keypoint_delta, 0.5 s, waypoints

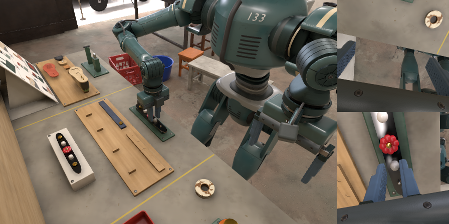R -53 565 660, 0 100 2, 79 -1 61, 21. L 227 365 300, 0 100 0, -61 0 79, 110. Base. Camera 617, 0 64 77, 100 0 0

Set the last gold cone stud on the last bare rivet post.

R411485495494500492507501502 L500500500 B500500500
